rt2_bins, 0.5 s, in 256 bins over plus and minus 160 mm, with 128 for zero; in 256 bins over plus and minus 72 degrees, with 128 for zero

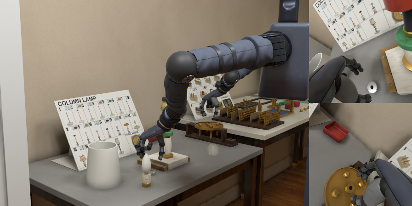R 448 -296 133, 0 0 -100, 99 -16 0, 44, tips 15 17 125, 24 76 126, 6 76 125, -10 41 66, -21 39 59. L 481 262 75, 1 0 -100, -100 -10 -1, 57, tips 15 -10 124, 23 -83 126, 6 -83 126, -10 -40 66, -21 -39 60. Base. Camera -209 1562 560, 45 -87 -19, -89 -46 0

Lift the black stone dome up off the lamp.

0 128 128 128 128 128 128 137 128 128 128 128 128 128 128 128 128 128 128 128 128 128 128 128 104 222 128 128 124 101 128 128 128 128 128 128 128 128 128 128 128 128 128 128 128 128 128 128
